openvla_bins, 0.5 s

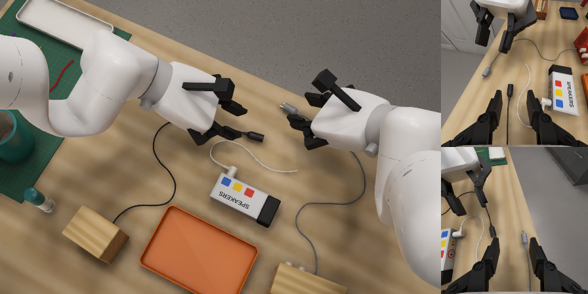R 160 -64 866, -61 -22 76, 61 -74 27, 49. L 18 -49 872, 79 37 49, -22 92 -33, 40. Camera 896, 0 -34 -94

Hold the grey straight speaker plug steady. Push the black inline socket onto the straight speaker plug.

124 114 164 132 116 108 114 150 133 151 127 137 140 114
